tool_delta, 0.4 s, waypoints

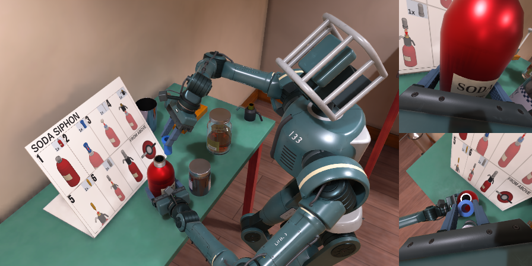R -102 811 887, -49 84 -21, -41 -2 91, 34. L -137 1035 883, -48 17 86, 87 0 49, 93. Base. Camera 1914, 0 66 75, 100 0 0

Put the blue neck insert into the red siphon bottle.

R522499522501500501492 L500500500500500500483 B500500500
